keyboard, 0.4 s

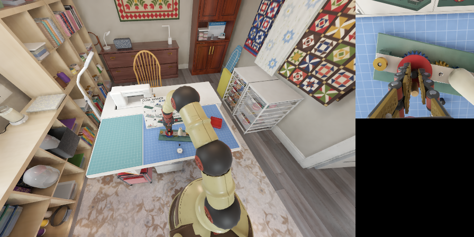R -76 901 602, 0 100 0, 98 0 19, 13. Camera 988, 0 77 64, 100 0 0

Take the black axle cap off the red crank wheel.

> r21 s1 x6
